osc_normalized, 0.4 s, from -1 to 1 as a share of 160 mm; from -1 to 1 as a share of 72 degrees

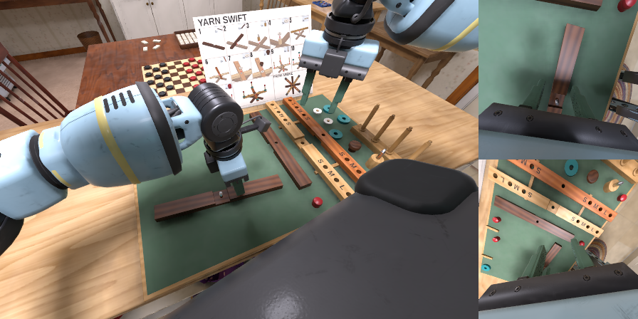R 413 -361 1017, 0 0 -100, -84 -54 0, 49. L 417 -161 867, -4 -15 -99, -97 24 1, 50. Base. Head -30 51. Camera 193 -38 1265, 54 -32 -78, -51 -86 0

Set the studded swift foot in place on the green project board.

[0.000, 0.000, 0.000, 0.000, 0.000, 0.000, 0.11, -0.029, 0.072, -0.181, 0.000, 0.000, -0.007, 0.09, 0.000, 0.000, 0.000, 0.000, 0.000]
